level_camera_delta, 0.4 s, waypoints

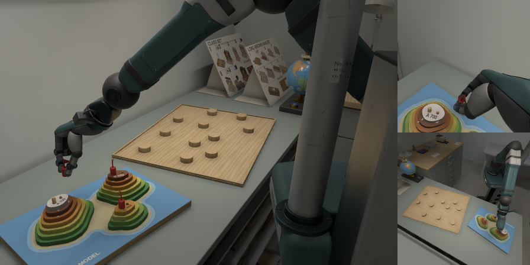R -295 401 686, -20 95 -24, -81 -2 59, 4, tips 16 32 124, 16 56 126, 7 45 62. Base. Camera 541, 1 40 91, 100 -3 0

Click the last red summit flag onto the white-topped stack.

R488495434499489500496t501509497i501492497m500500500 B500500500
